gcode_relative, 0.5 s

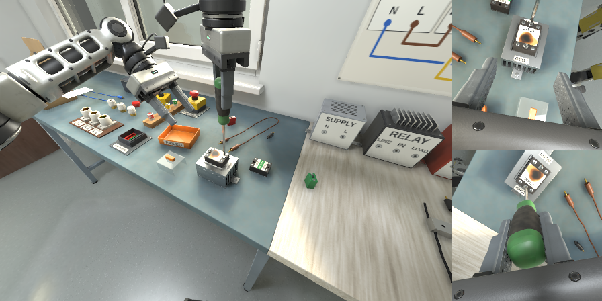R 445 49 250, 0 0 -100, 89 46 0, 29. L 489 167 184, -23 -63 -74, -94 34 0, 64. Base. Head 6 42. Camera 123 9 397, 74 8 -67, 11 -99 0

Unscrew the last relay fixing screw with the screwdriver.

T1 G91 G1 X-0.3 Y0.2 Z-10.2 A0.0 B0.0 C-7.9 S18.9
